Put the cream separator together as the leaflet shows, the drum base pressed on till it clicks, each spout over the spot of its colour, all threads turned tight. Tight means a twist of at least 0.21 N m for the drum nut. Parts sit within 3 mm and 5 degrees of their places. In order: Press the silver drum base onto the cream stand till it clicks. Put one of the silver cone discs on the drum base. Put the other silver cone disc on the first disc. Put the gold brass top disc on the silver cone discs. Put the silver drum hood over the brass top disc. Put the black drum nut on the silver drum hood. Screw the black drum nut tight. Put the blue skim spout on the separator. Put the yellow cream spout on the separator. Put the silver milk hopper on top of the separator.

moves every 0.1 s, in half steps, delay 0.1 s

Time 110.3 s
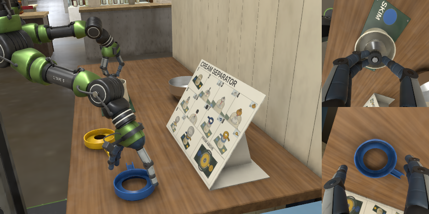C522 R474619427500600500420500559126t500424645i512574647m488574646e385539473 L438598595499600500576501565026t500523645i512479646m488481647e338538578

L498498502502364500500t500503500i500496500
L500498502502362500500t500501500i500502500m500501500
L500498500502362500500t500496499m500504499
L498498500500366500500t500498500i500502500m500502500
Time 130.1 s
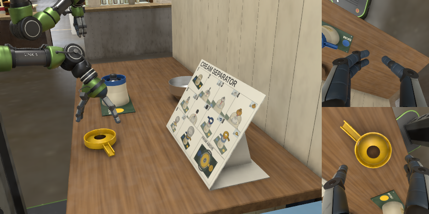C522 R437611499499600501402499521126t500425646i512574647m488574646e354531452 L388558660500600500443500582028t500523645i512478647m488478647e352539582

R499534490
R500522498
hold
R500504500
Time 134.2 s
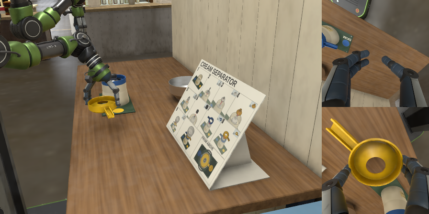C522 R437603530501600500404501529109t500437646i512564647m488563646e374537459 L389558660500600500443500582028t500523645i512478647m488478647e352539582

R497436641500514502500
R497436639500514502500
R497436639502514502500
R497434639502512500500
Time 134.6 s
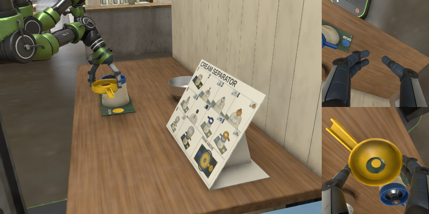C522 R437593554500600500407500537109t500437646i512564647m488563646e385539478 L389558660500600500443500582028t500523645i512478647m488478647e352539582

R499436637500512500500
R499438635500512500500
R498448627500510502500
R497462615502508500500
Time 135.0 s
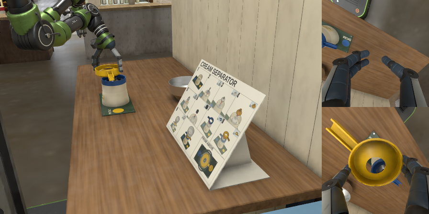C522 R437583578501600500410501543109t500437646i512564647m488563646e392535501 L388558660500600500443500582028t500523645i512478647m488478647e352539582

R497486593502506500500
R498512566
R498530540
R498538520500502500500
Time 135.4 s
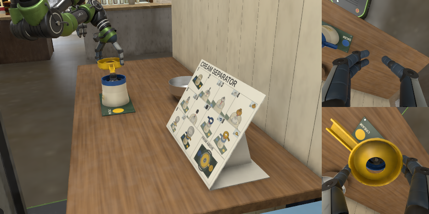C522 R437580593500600500411500546109t500437646i512564647m488563646e396527518 L388559660500600500443500582028t500523645i512478647m488478647e352539582

R499536506
R500528500
R500520498502500500500
hold
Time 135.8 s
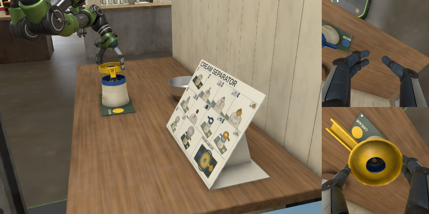C522 R437587595500600500412500547109t500437646i512564647m488563646e397525521 L388558660500600500443500582028t500523645i512478647m488478647e352539582

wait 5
R498498496
hold
hold
hold
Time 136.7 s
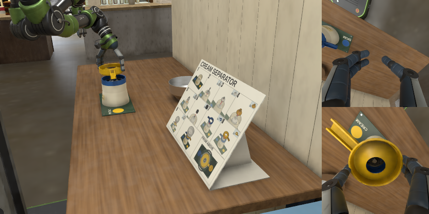C522 R437588595500600500412500547109t500437646i512564647m488563646e397526520 L388558660500600500443500582028t500523645i512478647m488478647e352539582

hold
R502502498500500502500
R504506500498500502500
R506508499498498502500
R504510500498498502500
R502510500
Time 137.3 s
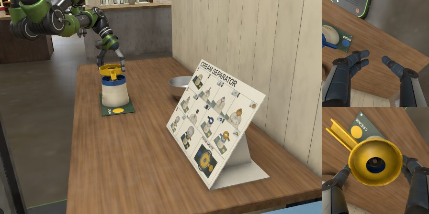C522 R438589596499600500412500547109t500437646i512564647m488563646e397525521 L388558660500600500443500582028t500523645i512478647m488478647e352539582

R500512498
R500512498
R500512496
R500512498
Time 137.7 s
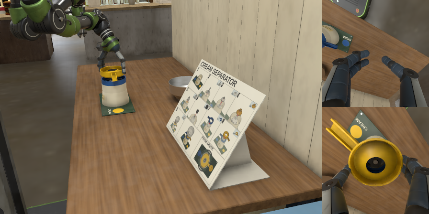C522 R438592596498600499411499546109t500437646i512564647m488563646e398524522 L388558660500600500443500582028t500523645i512478647m488478647e352539582

R498512498
R498512498
R498512496
R498514496
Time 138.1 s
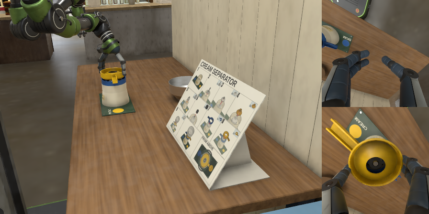C522 R438594596499600499411499546109t500437646i512564647m488563646e398524523 L388558660500600500443500582028t500523645i512478647m488478647e352539582

R500514496
R500510498
hold
hold
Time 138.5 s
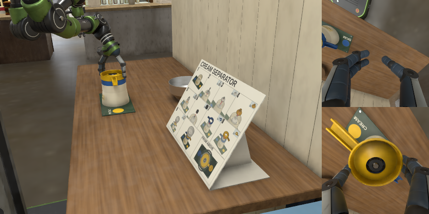C522 R438596596499600499411499546109t500437646i512564647m488563646e398524523 L388558660500600500443500582028t500523645i512478647m488478647e352539582

hold
R498496498t500508501i500492501m500491501
R498494498t500501500i500499500m500499500
Rt500499500i500502500m500502500
Rt500498500i500503500m500503500
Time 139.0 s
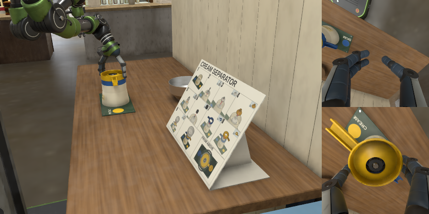C522 R438596596499600499411499546111t500435645i512564647m488563646e398524523 L388558660500600500443500582028t500523645i512478647m488478647e352539582

R500496496t500497500i500504500m500504500
Rt500493500i500506500m500507500
Rt500492500i500506500m500508500
Rt500494500i500504500
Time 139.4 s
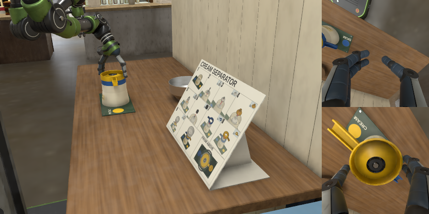C522 R438596596499600499411499546124t500430645i512571647m488571646e398524523 L388558660500600500443500582028t500523645i512478647m488478647e352539582

Rt500497500i500502500
R498494498m500500501
R498478498
R498460496
R499446488
